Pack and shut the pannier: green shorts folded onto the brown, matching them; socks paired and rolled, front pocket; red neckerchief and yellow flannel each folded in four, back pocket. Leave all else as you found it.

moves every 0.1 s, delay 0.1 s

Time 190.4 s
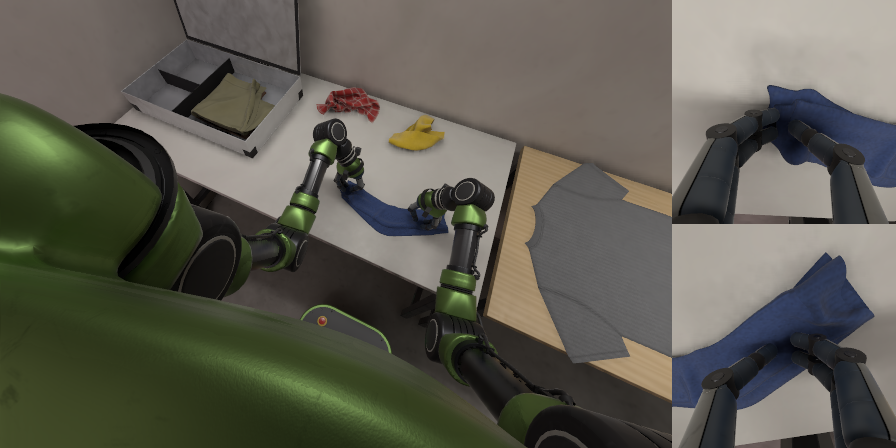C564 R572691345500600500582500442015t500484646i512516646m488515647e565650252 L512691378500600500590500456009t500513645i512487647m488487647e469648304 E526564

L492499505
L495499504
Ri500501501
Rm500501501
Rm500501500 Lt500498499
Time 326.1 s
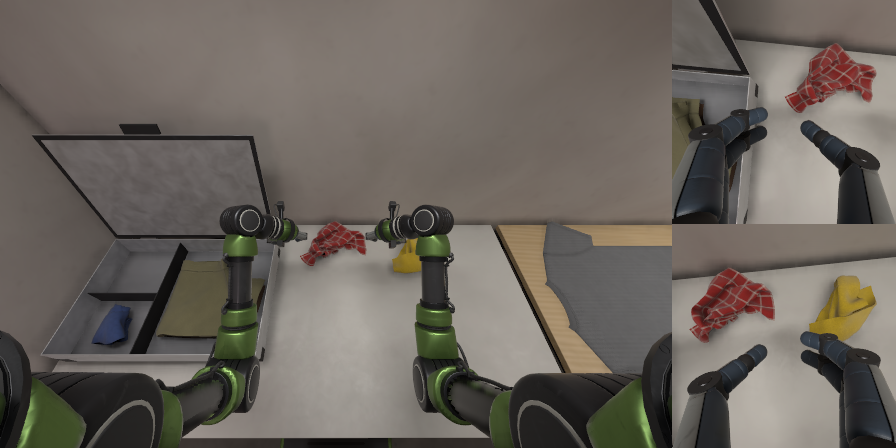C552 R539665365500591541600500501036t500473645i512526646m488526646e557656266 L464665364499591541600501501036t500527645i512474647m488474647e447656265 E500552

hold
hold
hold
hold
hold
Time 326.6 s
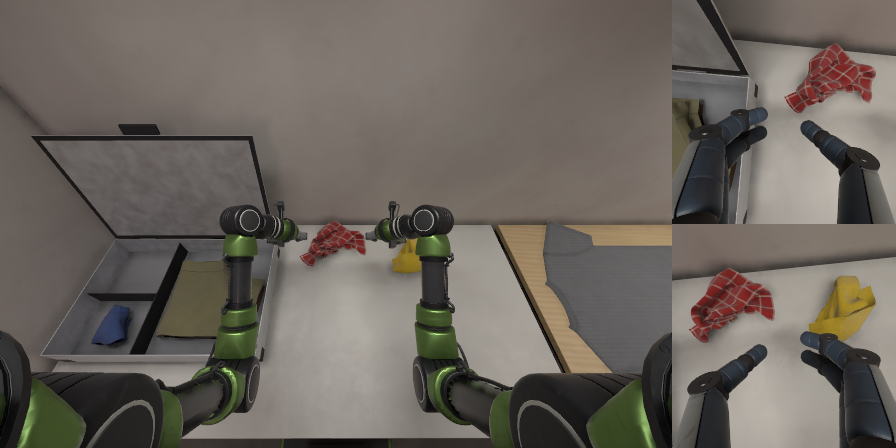C552 R539665365500591541600500501036t500473645i512526646m488526646e557656266 L464665364499591541600501501036t500527645i512474647m488474647e447656265 E500552

R499504502499500500500t500498500i500502500m500502500 L501504501499498499500
R497510506498500500500 L502510503498496499500
R494517511496501500500 L504517506496494498500
R492523515494501500500 L505523508495492498500
R490528518493501500500 L506528510493490497500
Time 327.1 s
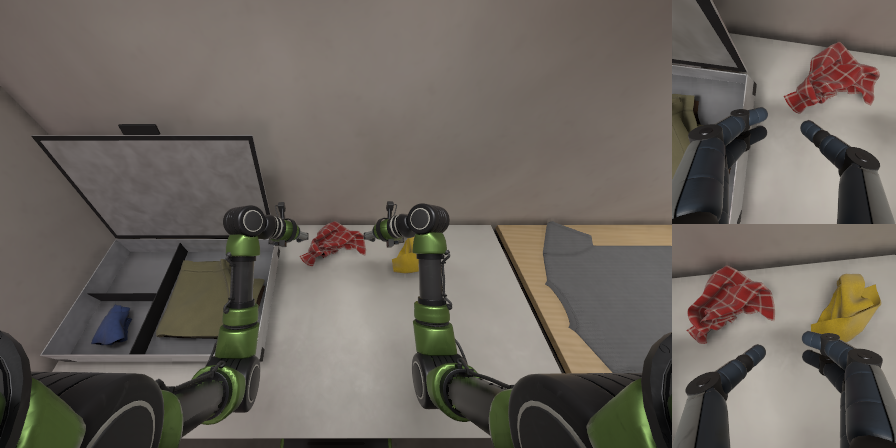C552 R537670368500593537600500500040t500471645i512528646m488528647e557655269 L465670366499593537600499507036t500527645i512474647m488474647e447656266 E500552

R489530520493501501500 L506531511493489496500
R489532521493501501500 L507532512493488496500
R489532521493501501500 L507533512493488496500
R489533521492501500500 L507533512493488496500
R489532521492501500500 L506532512493488496500
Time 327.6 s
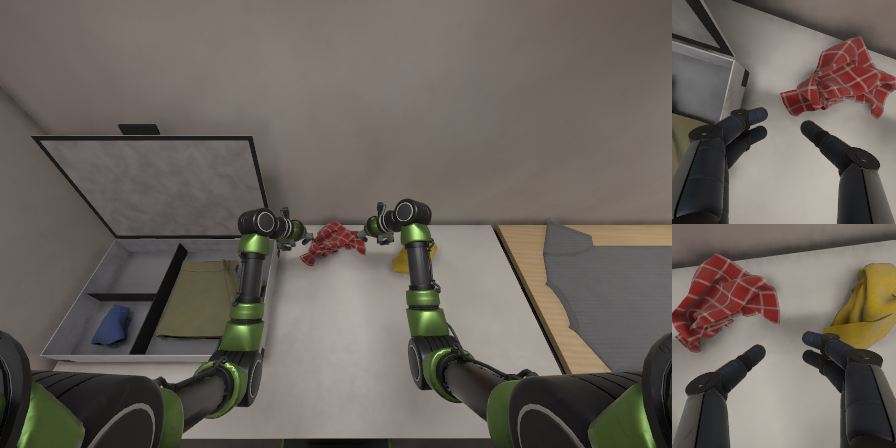C552 R533682376500596528600500499040t500471645i512528646m488528647e556653276 L467682370498596528598496522036t500527645i512474647m488474647e448655268 E500552

R489530519493501500500 L506530511493489497500
R491526517494500501500 L505526510494490497500
R493521513496500501500 L504521507495492497500
R495514510497500500500 L503515505497494498500
R497508505 L502509502
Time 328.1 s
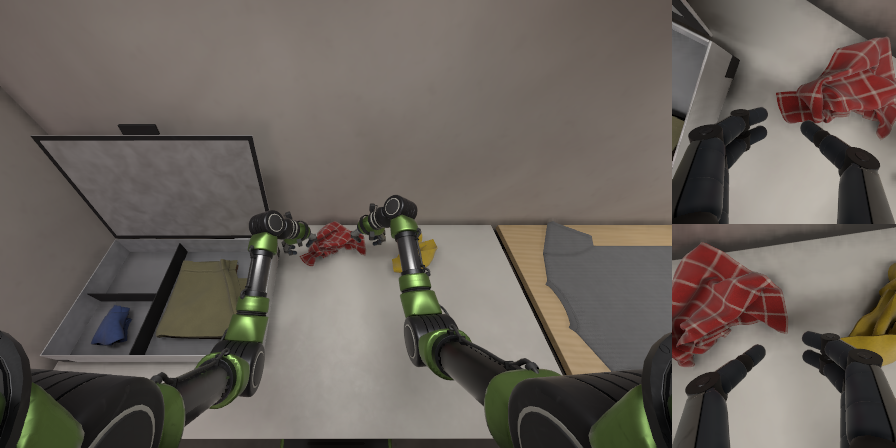C552 R529694383500598518600501498040t500471645i512528646m488528647e554648286 L469694374500598518593494537036t500527645i512474647m488474647e448654272 E500552

hold
L500501499500499500500
L500499499
hold
hold
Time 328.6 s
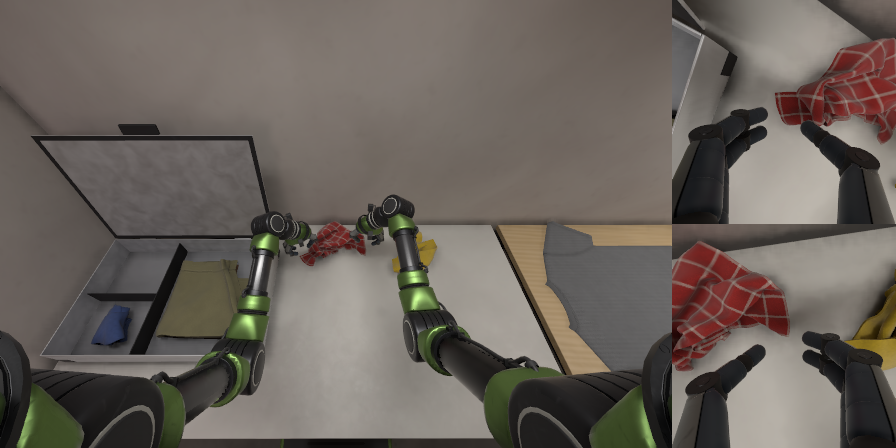C552 R529695384500598518600500498040t500471645i512528646m488528647e554648288 L470695375499598517592494538036t500527645i512474647m488474647e449654273 E500552

L499504502499500500500t500498500i500502500m500502500
L498510504498500500500t500490497i500508498m500508498
L498518506496500500500t500497499i500502499m500502499
L498524507494500500500t500490497i500508498m500509498
L498529508493500499500t500502502i500499501m500499501
L499532508492500499500t500497500i500503500m500503500
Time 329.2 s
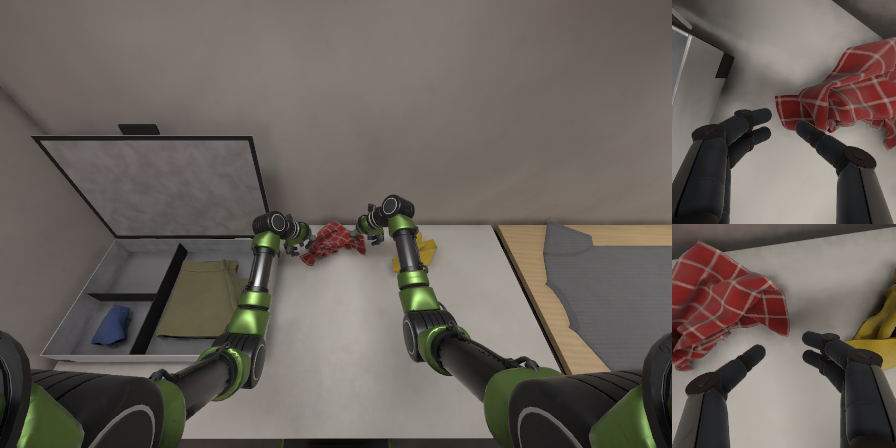C552 R529695384500598518600500498040t500471645i512528646m488528647e554648288 L469702377499599512592496539021t500519643i512480645m488481645e449652278 E500552

L500531507492500499500t500504502i500497501m500497501
L501528505493500500500t500503501i500498501
L502523502494500500500
L502517501496500500500
hold
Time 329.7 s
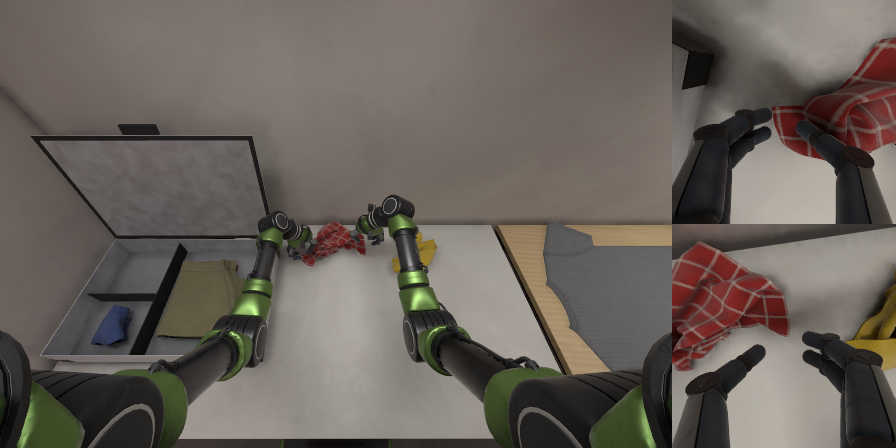C552 R529695384500598518600500498040t500471645i512528646m488528647e554648287 L469714379500600502592499539027t500523645i512478647m488479646e449648286 E500552

hold
hold
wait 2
L500500499
L500501499
L500502499
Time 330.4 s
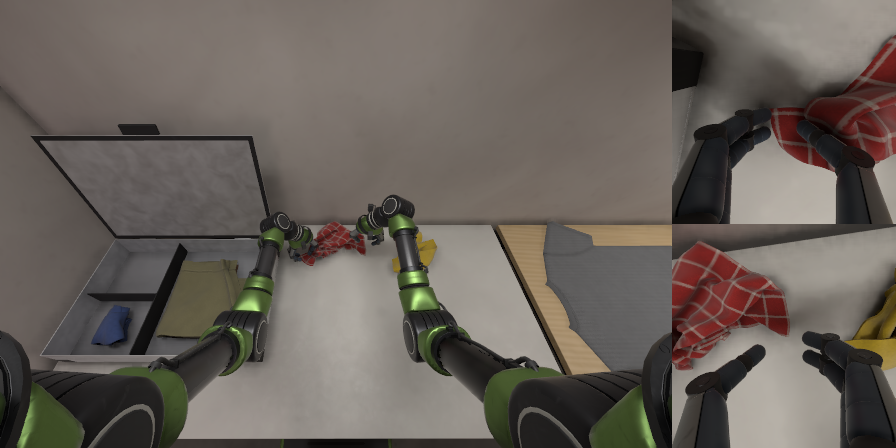C552 R529695384500598518600500498040t500471645i512528646m488528647e554648287 L469715379500600500592499539027t500523645i512478647m488479646e449648286 E500552

hold
L500501499
L500501499
L500502499
L500502499
